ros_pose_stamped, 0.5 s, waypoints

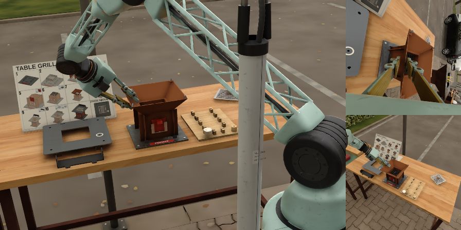R 873 318 157, 30 -64 -70, -1 -74 67, 26. Camera -765 568 852, 88 -23 -42, -27 -96 -5
pose: {position: {x: 0.8727, y: 0.3176, z: 0.1569}, orientation: {x: 0.922, y: 0.049, z: 0.145, w: 0.356}}
gripper: {position: 0.0260}

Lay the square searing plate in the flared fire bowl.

pose: {position: {x: 0.8880, y: 0.3724, z: 0.2023}, orientation: {x: 0.932, y: 0.080, z: 0.125, w: 0.330}}
gripper: {position: 0.0510}
